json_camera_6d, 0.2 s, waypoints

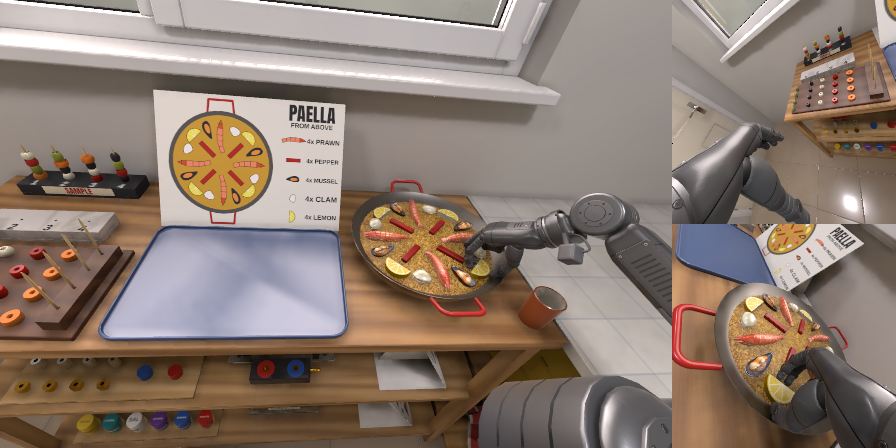R 319 94 618, -9 76 64, -75 -48 45, 32, tips 15 25 124, 24 72 126, 6 71 126, -10 41 57, -22 40 52. L -566 171 87, -9 76 65, 62 55 -56, 96, tips 15 12 123, 21 -106 124, 4 -106 125, -13 -107 122, -28 -104 102. Base. Head -39 34. Camera 482, 10 -76 -65
{"right": {"position": [0.319, 0.094, 0.618], "rotation": [-0.652, 0.442, -0.616, -0.752, -0.476, 0.455], "gripper": 0.032, "thumb": [0.015, 0.025, 0.124], "index": [0.024, 0.072, 0.126], "middle": [0.006, 0.071, 0.126], "ring": [-0.010, 0.041, 0.057], "little": [-0.022, 0.040, 0.052]}, "left": {"position": [-0.566, 0.171, 0.087], "rotation": [0.779, -0.348, 0.522, 0.620, 0.552, -0.558], "gripper": 0.096, "thumb": [0.015, 0.012, 0.123], "index": [0.021, -0.106, 0.124], "middle": [0.004, -0.106, 0.125], "ring": [-0.013, -0.107, 0.122], "little": [-0.028, -0.104, 0.102]}, "base": [0.000, 0.000, 0.000], "head": [-0.678, 0.586]}

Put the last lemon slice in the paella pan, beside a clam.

{"right": {"position": [0.329, 0.067, 0.589], "rotation": [-0.661, 0.443, -0.606, -0.745, -0.485, 0.458], "gripper": 0.043, "thumb": [0.015, 0.014, 0.125], "index": [0.024, 0.073, 0.126], "middle": [0.006, 0.072, 0.126], "ring": [-0.010, 0.040, 0.063], "little": [-0.021, 0.039, 0.057]}, "left": {"position": [-0.567, 0.171, 0.088], "rotation": [0.779, -0.348, 0.521, 0.620, 0.551, -0.558], "gripper": 0.096, "thumb": [0.015, 0.012, 0.123], "index": [0.021, -0.106, 0.124], "middle": [0.004, -0.106, 0.125], "ring": [-0.013, -0.107, 0.122], "little": [-0.028, -0.104, 0.102]}, "base": [0.000, 0.000, 0.000], "head": [-0.675, 0.586]}
